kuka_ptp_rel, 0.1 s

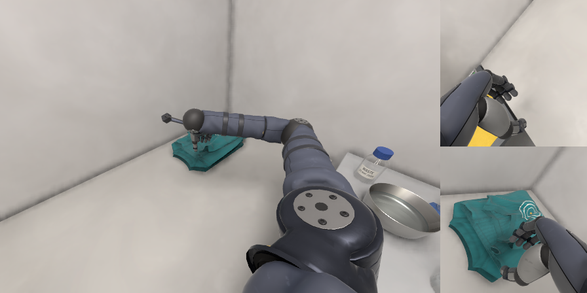R joints 68 67 -66 109 41 -94 97, 555 -416 978, 15 1 -99, 52 -85 7, 46, tips 14 17 124, 21 77 125, 4 77 126, -13 78 122, -28 79 110. L joints 80 106 -81 133 85 -50 9, 378 371 983, 0 0 -100, -94 35 0, 43, tips 15 -18 124, 21 -75 125, 4 -76 125, -12 -76 122, -28 -78 110. Torso joints 678. Base. Head -48 38. Camera 108 -64 1402, 53 -59 -62, -74 -67 0

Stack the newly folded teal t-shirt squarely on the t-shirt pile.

R: PTP_REL {A1 0.03, A2 -0.26, A3 -0.03, A4 -0.26, A5 -0.06, A6 -0.03, A7 -0.05}
R: GRIP(45.7)
L: PTP_REL {A1 -0.07, A2 -0.52, A3 0.05, A4 -0.24, A5 -0.06, A6 -0.08, A7 0.03}
SET_base({forward 0.1, left 0.0, turn_left -0.20})
